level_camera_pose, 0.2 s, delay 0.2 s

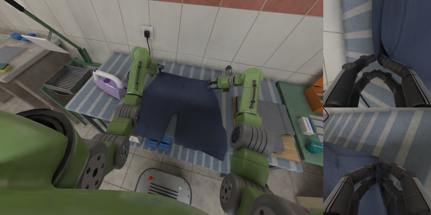R 315 571 552, -38 75 55, 93 33 18, 0, tips 17 -4 148, 18 12 147, -18 7 148, -18 -9 148. L -31 566 669, 30 82 48, -25 56 -79, 0, tips 19 7 147, 18 -7 148, -18 -4 147, -18 5 147. Base. Camera 1443, 0 83 55, 100 0 0
R579643388462575555593533518000t500500500i500500500m500500500r500500500 L492642417530582548475556421000t500500500i500500500m500500500r500500500 B500500500

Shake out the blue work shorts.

R579643388463574555593533518000t501533477i500456469m500455465r500545465 L492641417530582549475556421000t500466478i500546464m500543465r500457466 B537500500
